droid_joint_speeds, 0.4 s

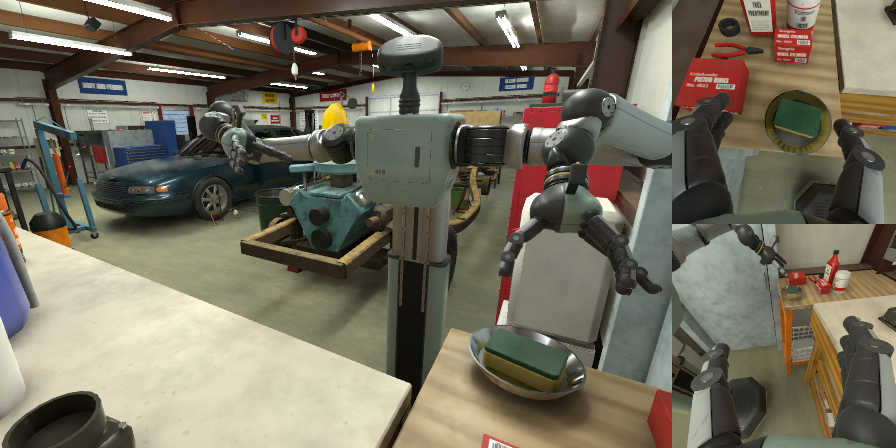R joints 45 80 -19 116 -54 51 159, 460 -223 272, 12 93 -35, 99 -12 4, 126, tips 0 -75 145, 23 74 147, 0 74 147, -23 74 147. L joints 94 88 -77 129 -68 -22 -144, 550 417 142, 73 5 -68, 3 -100 -5, 119, tips 0 69 145, 23 -67 147, 0 -68 147, -23 -102 129. Torso joints 850. Camera 1080 379 355, -81 -51 -29, -53 85 -2

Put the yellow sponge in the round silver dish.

done
